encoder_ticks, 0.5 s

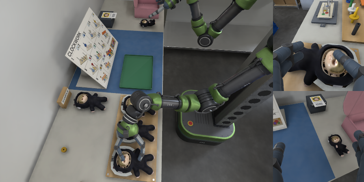R joints 18 13 139 38 -100 88, 571 -314 219, 77 -29 -57, -27 -96 13, 126, tips 0 -75 146, 12 74 147, -12 74 147. L joints 19 25 90 -38 -68 144, 590 582 94, -24 82 -52, 97 18 -16, 56, tips 0 37 145, 12 -35 146, -12 -36 147. Torso joints 489. Camera 544 691 775, 9 -53 -84, -99 -14 -1
2251,2190,3633,2479,909,3054,126,0,-75,146,12,74,147,-12,74,147,2259,2338,3074,1619,1272,3684,56,0,37,145,12,-35,146,-12,-36,147,489

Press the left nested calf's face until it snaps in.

2249,2191,3632,2477,910,3054,126,0,-75,146,12,74,147,-12,74,147,2259,2322,3060,1611,1292,3703,56,0,38,145,12,-36,146,-12,-37,147,489
